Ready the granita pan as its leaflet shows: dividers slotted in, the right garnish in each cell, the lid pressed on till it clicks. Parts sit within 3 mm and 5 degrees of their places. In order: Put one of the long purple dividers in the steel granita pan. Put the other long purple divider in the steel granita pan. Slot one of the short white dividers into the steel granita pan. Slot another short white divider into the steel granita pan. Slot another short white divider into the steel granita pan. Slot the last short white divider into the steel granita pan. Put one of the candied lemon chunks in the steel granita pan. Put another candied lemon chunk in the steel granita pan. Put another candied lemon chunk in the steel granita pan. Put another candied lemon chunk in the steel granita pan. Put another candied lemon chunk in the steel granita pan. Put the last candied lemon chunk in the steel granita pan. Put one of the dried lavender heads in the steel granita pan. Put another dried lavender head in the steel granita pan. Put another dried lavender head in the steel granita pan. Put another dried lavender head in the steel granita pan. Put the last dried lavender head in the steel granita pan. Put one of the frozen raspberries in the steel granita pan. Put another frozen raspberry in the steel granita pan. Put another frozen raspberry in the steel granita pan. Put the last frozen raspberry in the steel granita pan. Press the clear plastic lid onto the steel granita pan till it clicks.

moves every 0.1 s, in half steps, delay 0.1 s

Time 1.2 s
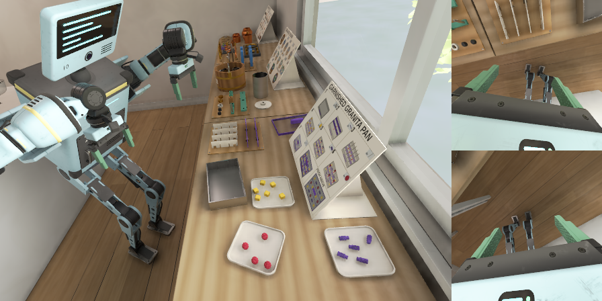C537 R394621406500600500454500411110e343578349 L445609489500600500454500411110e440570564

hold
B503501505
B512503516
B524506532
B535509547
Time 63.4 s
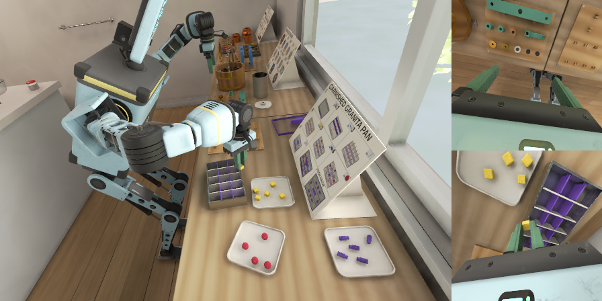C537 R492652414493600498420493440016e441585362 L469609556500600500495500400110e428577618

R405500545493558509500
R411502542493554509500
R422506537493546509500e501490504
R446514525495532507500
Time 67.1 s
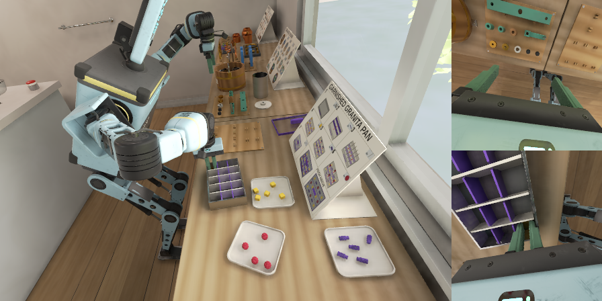C537 R467665427500600500400500490012e437587358 L469609556500600500495500400110e428577618

R505438497
R521446481500496500500
R543470466500492500513
R561488454500488500500
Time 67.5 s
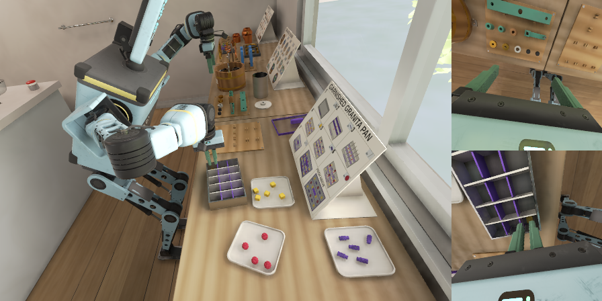C537 R471654423500600501401500487020e434584356 L469609556500600500495500400110e428577618

R570496447500486500500e495502495
R573500444500486500500e498502498
R575502442498486500500e506506503
R573504442498484500500e509508505
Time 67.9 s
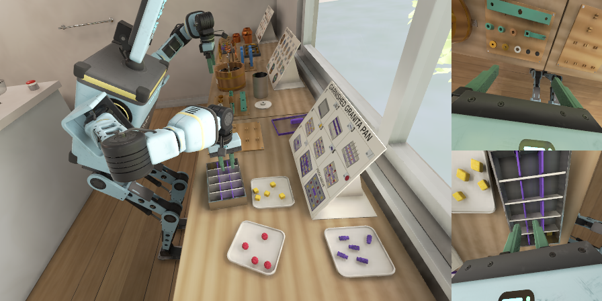C537 R485654412500600501402500478025e433585355 L469609556500600500495500400110e428577618

R573502444500484500500e511504508
R570504445500486500500
R566506449500488498500
R548514462500490498500
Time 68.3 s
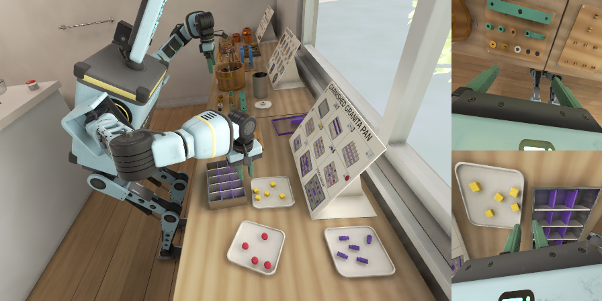C537 R500655399499600501406499467025e436586357 L469609556500600500495500400110e428577618

R527518480
R511514492498498500500
hold
hold
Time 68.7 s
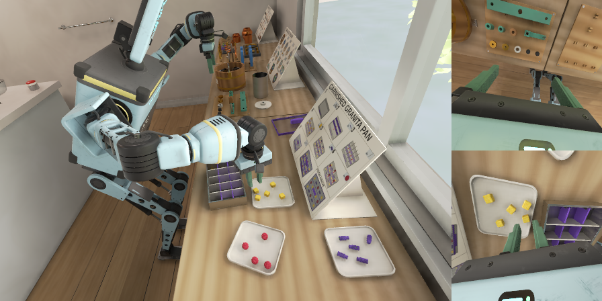C537 R506657395499600501407500463025e439588359 L469609556500600500495500400110e428577618

hold
hold
R502518500500502498500
R502538500
R502544500500502500500
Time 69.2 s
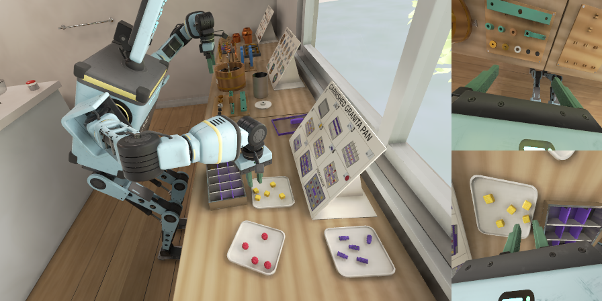C537 R506659395500600500407500464025e439589359 L469609556500600500495500400110e428577618

R502536502
R500522502
hold
hold
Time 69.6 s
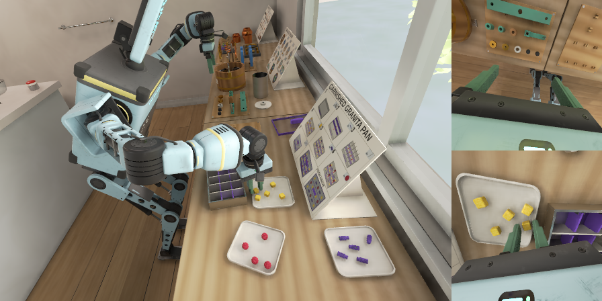C537 R506667395500600500406500465025e440592360 L469609556500600500495500400110e428577618

R500500500500500500497
hold
R500500500500500500497
hold
